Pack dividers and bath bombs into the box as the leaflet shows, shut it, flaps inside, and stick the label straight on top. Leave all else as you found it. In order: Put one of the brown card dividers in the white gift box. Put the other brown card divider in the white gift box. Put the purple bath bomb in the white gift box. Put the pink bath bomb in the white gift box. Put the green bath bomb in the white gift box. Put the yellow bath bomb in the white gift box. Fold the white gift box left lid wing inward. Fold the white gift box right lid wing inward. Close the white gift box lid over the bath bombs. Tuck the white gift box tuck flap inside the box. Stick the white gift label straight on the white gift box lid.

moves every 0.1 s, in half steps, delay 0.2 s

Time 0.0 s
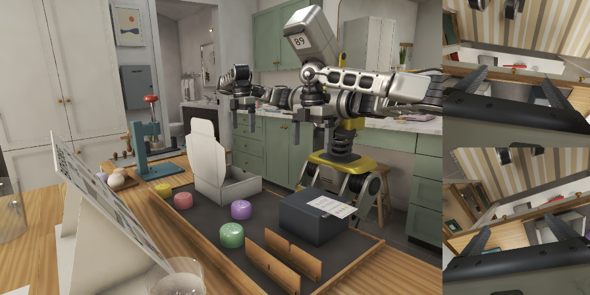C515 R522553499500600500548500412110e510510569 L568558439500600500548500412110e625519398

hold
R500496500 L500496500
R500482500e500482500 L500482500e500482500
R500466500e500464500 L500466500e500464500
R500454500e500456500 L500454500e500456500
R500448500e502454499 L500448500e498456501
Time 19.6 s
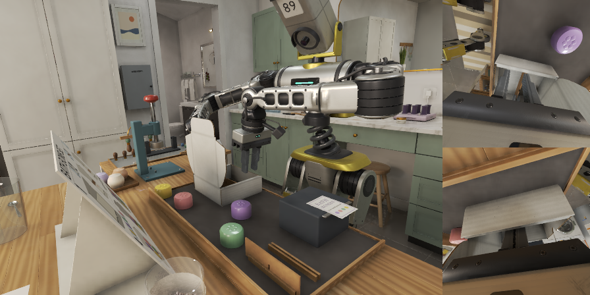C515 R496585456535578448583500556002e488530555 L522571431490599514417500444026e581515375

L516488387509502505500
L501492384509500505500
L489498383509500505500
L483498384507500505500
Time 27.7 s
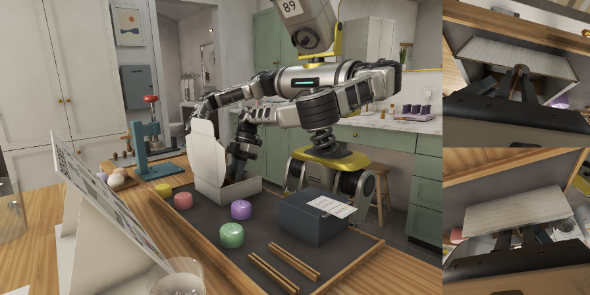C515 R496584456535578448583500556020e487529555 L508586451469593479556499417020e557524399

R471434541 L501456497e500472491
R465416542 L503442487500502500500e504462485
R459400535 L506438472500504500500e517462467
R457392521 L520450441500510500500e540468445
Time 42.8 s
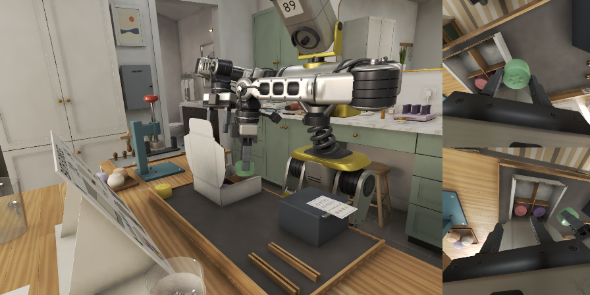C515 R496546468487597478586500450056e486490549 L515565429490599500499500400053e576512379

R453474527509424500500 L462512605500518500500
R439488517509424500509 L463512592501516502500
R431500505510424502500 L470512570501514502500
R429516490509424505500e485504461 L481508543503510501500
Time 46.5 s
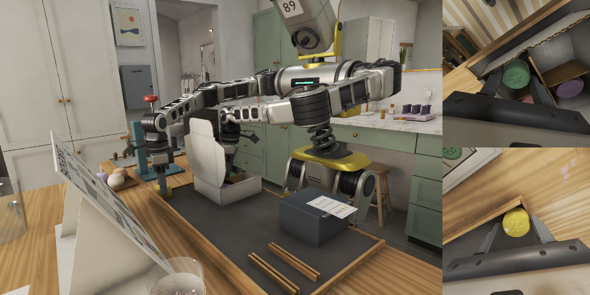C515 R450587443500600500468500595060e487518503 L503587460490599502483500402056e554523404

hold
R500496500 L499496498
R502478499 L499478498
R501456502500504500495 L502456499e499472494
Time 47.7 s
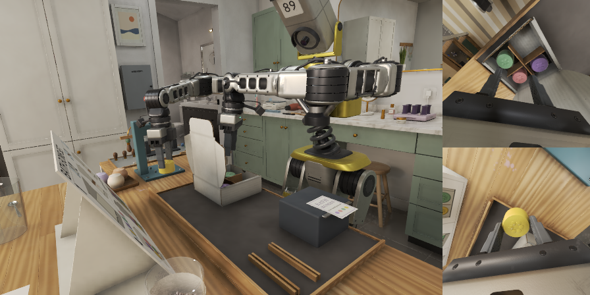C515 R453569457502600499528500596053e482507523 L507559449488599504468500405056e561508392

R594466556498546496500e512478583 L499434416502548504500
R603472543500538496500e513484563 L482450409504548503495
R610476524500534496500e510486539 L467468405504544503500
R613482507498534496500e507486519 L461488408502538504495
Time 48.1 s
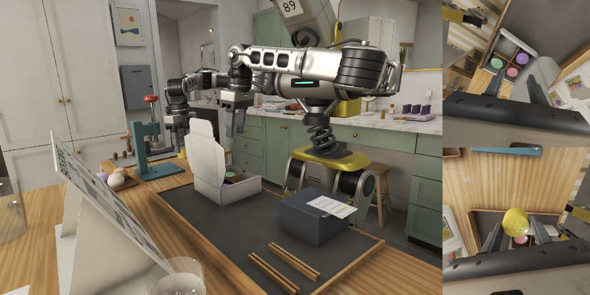C515 R469562472502600496566501575053e483501544 L510542432487599509439500421046e571503382

R609494482499542498500 L471516436501526502500
R602506454498550496500 L484534468501516502495
R587520428496558497500 L492528488
R571530414496562497500 L498512496498500501495
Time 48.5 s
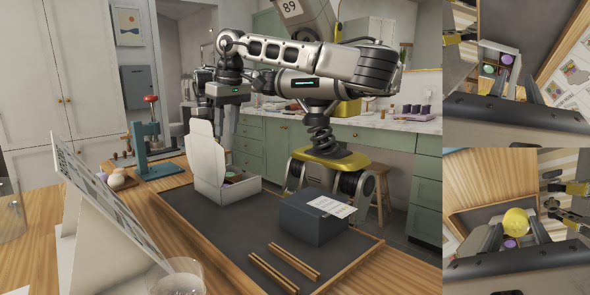C515 R493558474502600494585501553053e484498549 L503539414489598516420500441036e574504380

R556536406496564497500e498498387
R545538405496562500500 L501500502500500500500
R531530418496550500500
R522522440496534500500
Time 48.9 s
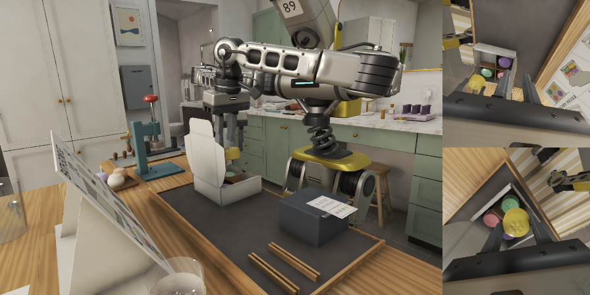C515 R509564457501600492600500510053e483498527 L502542412489598516418500443026e574506380

R511512468497518499500
R504504489
R499500498500502500500
hold
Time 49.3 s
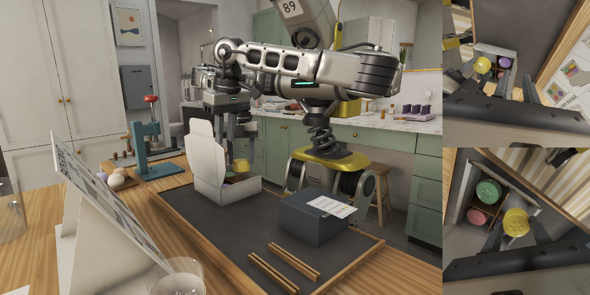C515 R515569444498599490598500482053e485500513 L502542412489598516418500443026e574506380

hold
R502510504498494501500
R504524507498490501500
R503542505500492500500
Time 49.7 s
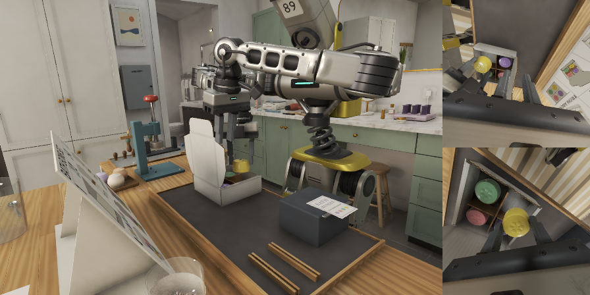C515 R515569443498599490598500481053e485500512 L502542412489598516418500443026e574506380

R500552500
R500548500
R500538500
R501532502500506500500
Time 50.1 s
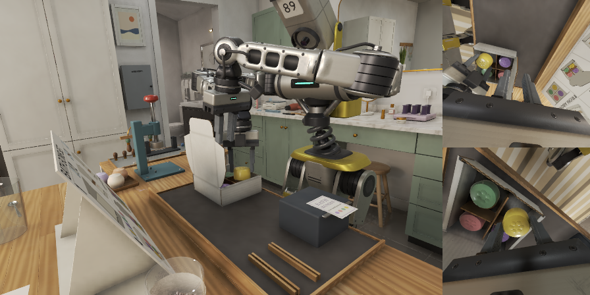C515 R515578444498599490599500487053e484505512 L502542412489598516418500443026e574506380

R501526502500510500500
R500516500500508500500
hold
hold
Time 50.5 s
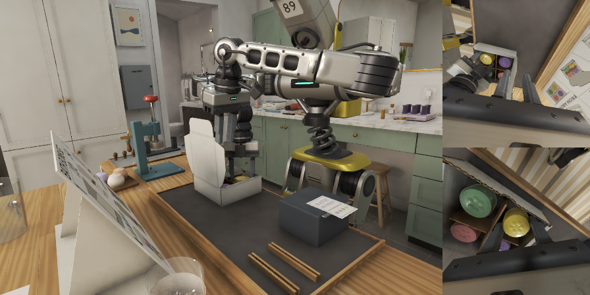C515 R515585445498599490599500483053e484509511 L502542412489598516418500443026e574506380

R500500500498500501510
hold
R500496500500500500500
R500478500e499478503
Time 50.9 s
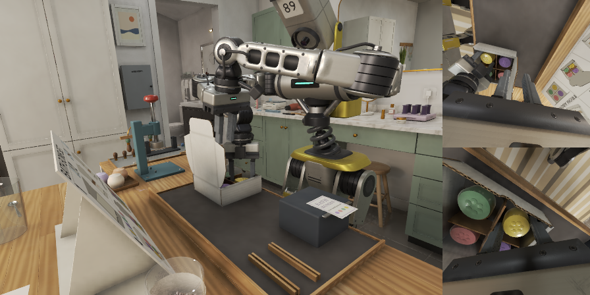C515 R515586444497599489598501481063e484510511 L502542412489598516418500443026e574506380

R498456501
R495438504500500500492 L500500500
R487426511
R469416522500496500500
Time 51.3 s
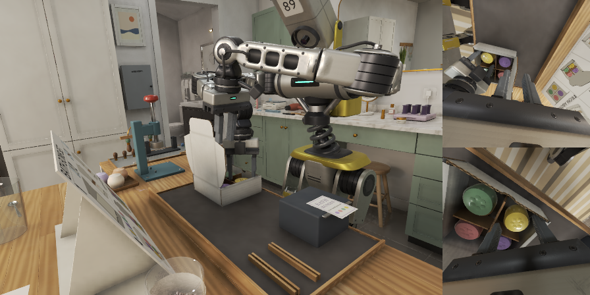C515 R515581444497599489598501481063e484506512 L502542412489598516418500443026e574505380

R451412535500490500500
R442414544498482501500
R438418546497472499469
R435420545497460499500
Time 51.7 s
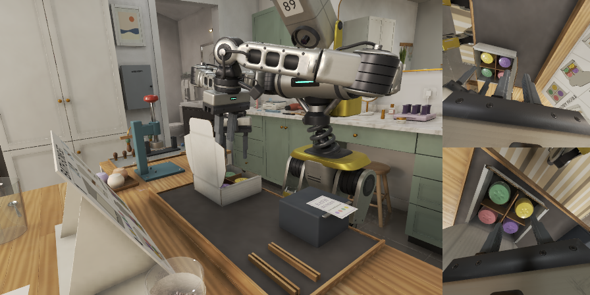C515 R508563449498599489599501485055e483498522 L502542412489598516418500443026e574505380

R432422542496452500500
R425430534496444500500e509488549
R416440523496440500500
R405464506495444498500
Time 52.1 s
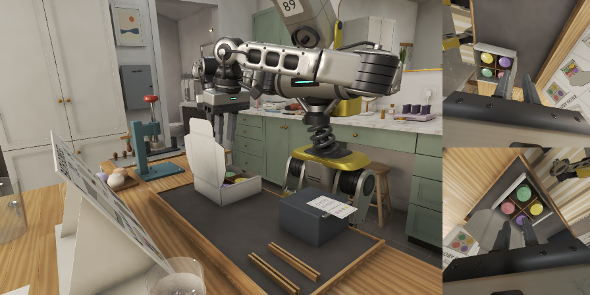C515 R494545459502599486599500513024e483494538 L502542412489598516418500443026e574505380

R403492494495454498500
R433522491497470499500
R468540493501486502500
R489530496
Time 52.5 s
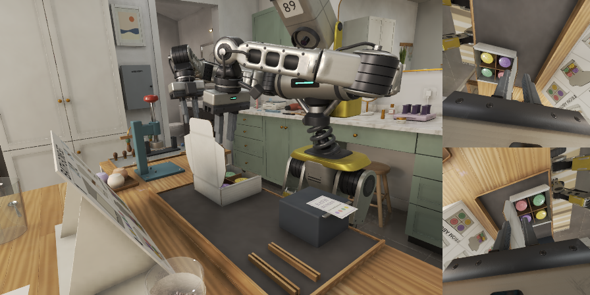C515 R474537461510598483586500551024e483495540 L502542412489598516418500443026e574506380

hold
hold
R502502499
hold
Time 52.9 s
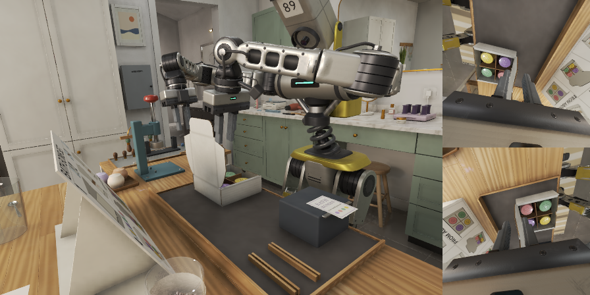C515 R470542460510598484583500556024e483498538 L502542412489598516418500443026e574506380

hold
R499518498499498498500 L499516503
R499534498 L500532504499502498500
R499538498e499508503 L499538503
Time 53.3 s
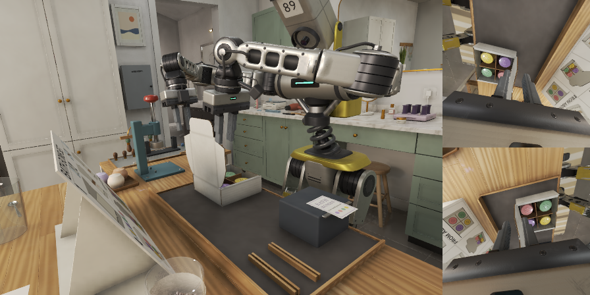C515 R470543460510598484583500556024e483498538 L502543412489598516418500443026e574506380

R500530500 L500530500
R500516500 L502516499
R500506500
hold
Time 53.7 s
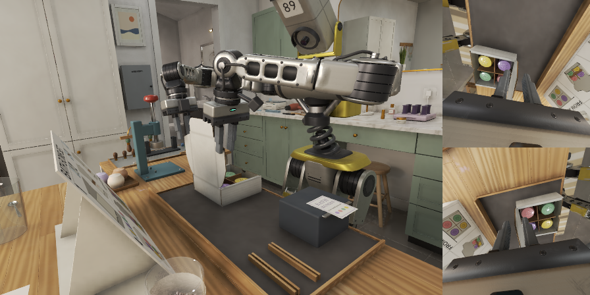C515 R470550460511598484582500557024e482500538 L502550413490598516417500444026e574509380

hold
hold
R500500500500500500476 L500500500500500500474
hold
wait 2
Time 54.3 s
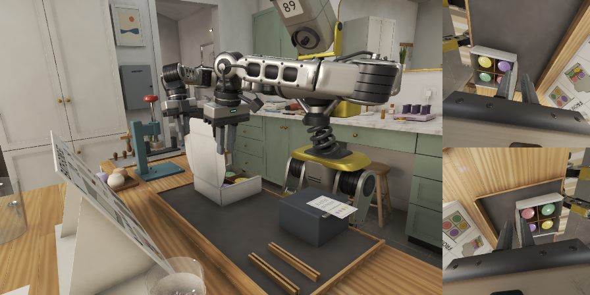C515 R470550460511598484582500557003e482500538 L502550413490598516417500444005e574509379

R500500500500504500500
R505500502500518500500
R512500505500538500500
R521500507500562500500
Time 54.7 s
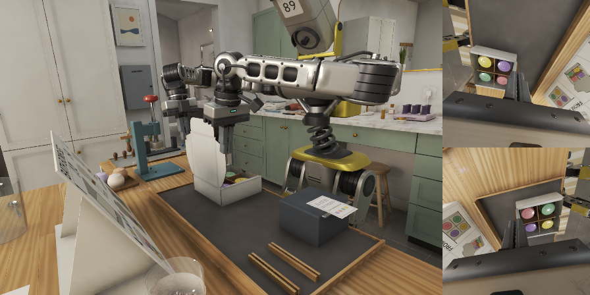C515 R470550460511598484584500554002e482500539 L502550413490598516417500444002e574509379

R530500507500580500500
R534500501499590498500e505482515
R534500497501592497500
R533500490501592497500
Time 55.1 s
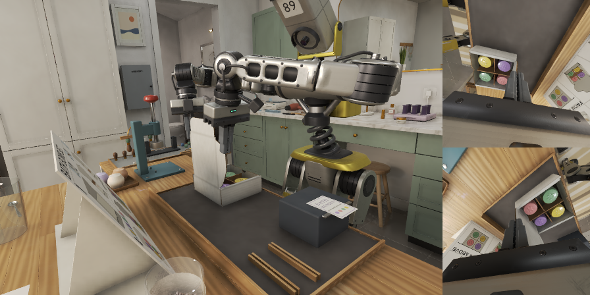C515 R475550462501598481600501507002e483499544 L502550413490598516417500444002e574509379

R532500484499592498500 L500500500500500500500
R530500479499594498500e499478462
R525500474499594498500e501474448
R519500471499592498500e502478441
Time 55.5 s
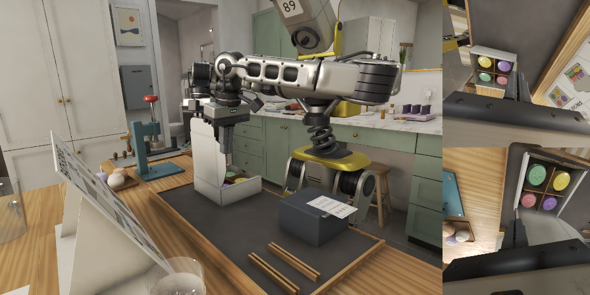C515 R482550460489598484581500441002e483495542 L502550413489598516417500444002e574509379

R515500468499592498500e504482436
R510500466499592498500e507486432
R504500467500592500500e509490433
R497500466500592500500e511492437
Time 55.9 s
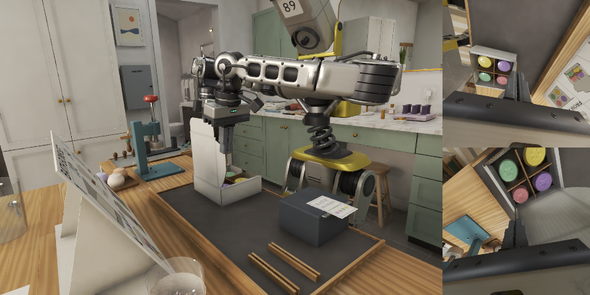C515 R486550454482598495523500403002e484490529 L502550413489598516418500443002e574509379

R493500468500588500500e512496443
R492500475498570501500e510498457
R492500484498550501500
R496500491500526500500
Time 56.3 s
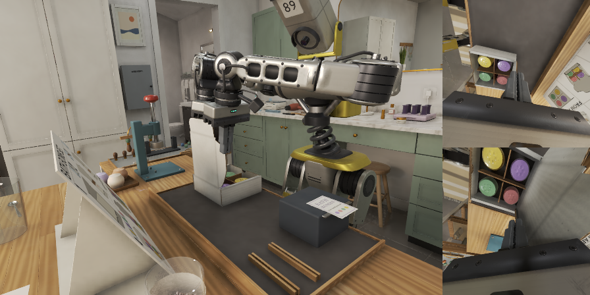C515 R485550447483598508458501409002e487489515 L502550412489598516418500443002e574509379

R498500496500510500500
hold
hold
hold
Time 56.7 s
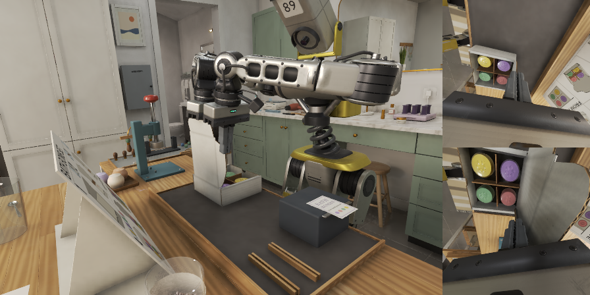C515 R485550445484598510444500417002e488489511 L502550412489598516418500443002e574509379

hold
hold
R504500505500484500500
R507500510500462500500
